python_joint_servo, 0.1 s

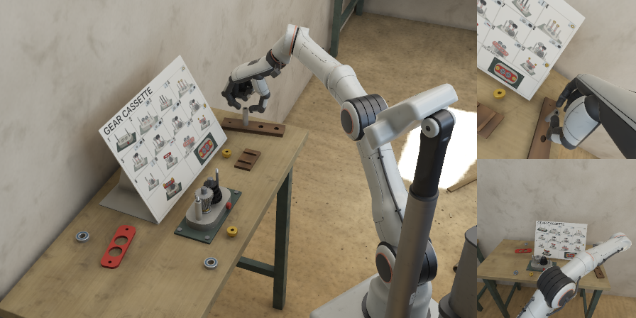R joints 14 39 56 13 74 -76, 805 -59 66, -2 7 -100, 84 54 2, 12, tips 24 43 154, 25 90 157, 9 62 106, -14 57 94, -30 55 85. Torso joints 325. Base. Camera -624 947 1246, 65 -44 -62, -57 -82 -1
arm.servo_j([0.253, 0.689, 0.977, 0.226, 1.290, -1.329])
arm.gripper.move(0.012)
arm.move_thumb(0.024, 0.043, 0.154)
arm.move_index(0.025, 0.090, 0.157)
arm.move_middle(0.009, 0.062, 0.106)
arm.move_ring(-0.014, 0.057, 0.094)
arm.move_little(-0.030, 0.055, 0.085)
torso.move(0.325)
base.move(0.000, 0.000, 0.000)

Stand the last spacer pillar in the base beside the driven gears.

arm.servo_j([0.254, 0.687, 0.994, 0.236, 1.274, -1.333])
arm.move_index(0.025, 0.090, 0.156)
arm.move_ring(-0.014, 0.057, 0.093)
